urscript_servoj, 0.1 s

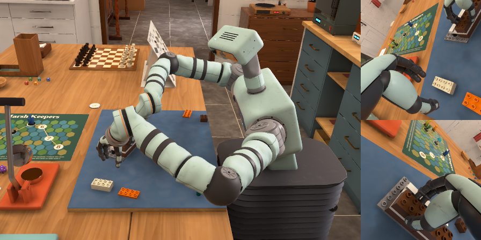R joints 122 29 -86 89 105 -112 147, 593 36 72, 1 1 -100, 91 -41 0, 31, tips 13 17 105, 21 61 105, 6 61 105. L joints 88 82 -46 98 123 -82 20, 606 261 154, 0 0 -100, -74 67 0, 44, tips 13 -11 105, 20 -68 106, 5 -68 106. Torso joints 94. Base. Camera 442 1098 775, -4 -87 -50, -100 3 3
servoj([2.1257, 0.5133, -1.5038, 1.5494, 1.8326, -1.9623, 2.5630]) # right
rq_move(158) # right
set_thumb([0.013, 0.017, 0.105]) # right
set_index([0.021, 0.061, 0.105]) # right
set_middle([0.006, 0.061, 0.105]) # right
servoj([1.5362, 1.4348, -0.7951, 1.7052, 2.1506, -1.4270, 0.3478]) # left
rq_move(117) # left
set_thumb([0.013, -0.011, 0.105]) # left
set_index([0.020, -0.068, 0.106]) # left
set_middle([0.005, -0.068, 0.106]) # left
set_torso([0.094])
set_base([0.000, 0.000, 0.0000])

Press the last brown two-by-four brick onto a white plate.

servoj([2.1481, 0.5218, -1.4958, 1.5448, 1.8602, -1.9742, 2.5539]) # right
rq_move(126) # right
set_thumb([0.013, 0.011, 0.105]) # right
set_index([0.021, 0.065, 0.105]) # right
set_middle([0.006, 0.065, 0.105]) # right
servoj([1.5221, 1.3756, -0.7759, 1.6235, 2.2310, -1.4699, 0.1702]) # left
rq_move(116) # left
set_middle([0.005, -0.068, 0.105]) # left
